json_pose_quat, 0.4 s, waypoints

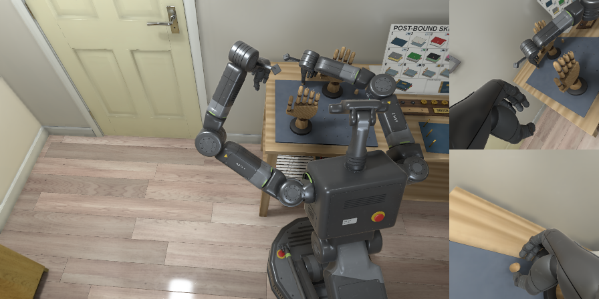R 734 -42 828, 0 -1 -100, 84 -54 0, 29, tips 15 25 124, 21 69 126, 3 69 126, -13 69 122, -28 72 110. L 469 255 1101, 0 0 -100, -77 64 0, 29, tips 15 -25 125, 21 -69 126, 4 -69 126, -13 -69 122, -28 -71 109. Base. Camera -347 490 1917, 56 -6 -83, -16 -99 -4
{"right": {"position": [0.734, -0.042, 0.828], "rotation": [0.003, 0.879, 0.477, -0.001], "gripper": 0.029, "thumb": [0.015, 0.025, 0.124], "index": [0.021, 0.069, 0.126], "middle": [0.003, 0.069, 0.126], "ring": [-0.013, 0.069, 0.122], "little": [-0.028, 0.072, 0.110]}, "left": {"position": [0.469, 0.255, 1.101], "rotation": [0.000, -0.423, 0.906, 0.001], "gripper": 0.029, "thumb": [0.015, -0.025, 0.125], "index": [0.021, -0.069, 0.126], "middle": [0.004, -0.069, 0.126], "ring": [-0.013, -0.069, 0.122], "little": [-0.028, -0.071, 0.109]}, "base": [0.000, 0.000, 0.000]}

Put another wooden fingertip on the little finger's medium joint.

{"right": {"position": [0.734, -0.042, 0.810], "rotation": [0.002, 0.879, 0.477, -0.001], "index": [0.020, 0.069, 0.126], "ring": [-0.013, 0.070, 0.122]}, "left": {"index": [0.021, -0.069, 0.125]}}
